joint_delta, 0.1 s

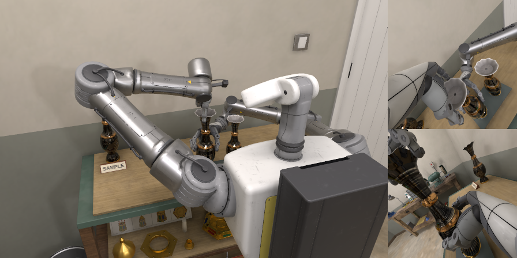R joints 68 34 -56 82 141 -69 2, 535 62 922, -87 32 -37, 34 94 0, 74, tips 11 5 134, 27 93 135, 7 97 135, -11 46 60. L joints 116 65 -86 135 81 -67 82, 529 62 1086, -1 0 -100, -95 32 1, 62, tips 10 3 134, 16 -105 135, 7 -47 80, -11 -43 71. Torso joints 605. Base. Camera -467 382 1593, 85 -23 -48, -28 -96 -3

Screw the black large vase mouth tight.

R497499499499498501496486t503525499i498488499m498488499r500499501 L560427463487524355781493t501494500i500507500m500500500r500499499 B500500500
